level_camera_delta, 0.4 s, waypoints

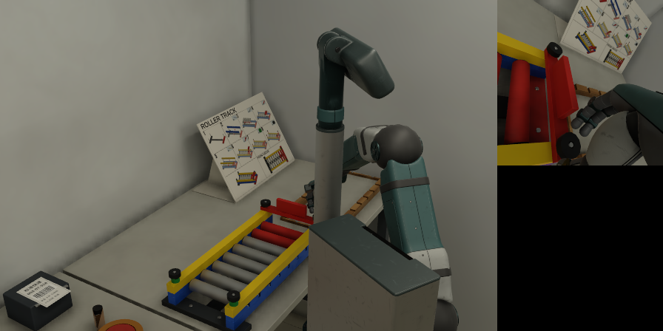R 183 841 1512, 5 100 1, -28 1 96, 40, tips 15 19 124, 24 74 125, 7 75 125. Base. Camera 955, -1 41 91, 100 2 0

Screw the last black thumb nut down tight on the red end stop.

R499509500501499499499t500502500i500498500m500498500 B500500500
